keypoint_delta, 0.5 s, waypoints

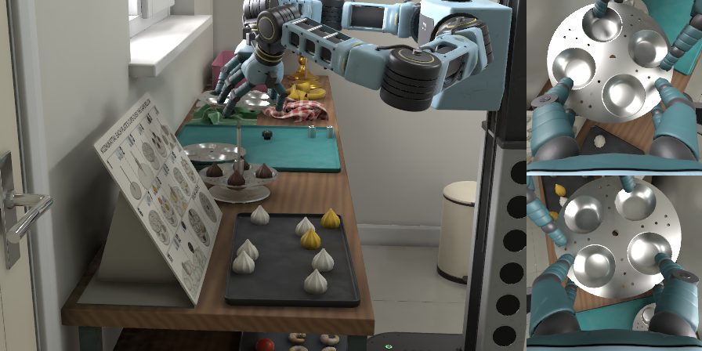R -34 342 1721, -14 82 -55, -97 0 25, 108, tips 18 -62 131, 19 62 131, -19 62 131, -19 -62 132. L -23 341 1615, -25 82 51, 90 0 44, 108, tips 19 62 131, 19 -62 131, -19 -62 131, -19 62 131. Base. Camera 564, 0 30 95, 100 -1 0

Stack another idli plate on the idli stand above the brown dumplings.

R500499498506501500497500501t500500499i500500500m500494502r500503500 L500500502506501501497501498i500500500m500507502r500498501 B500512500
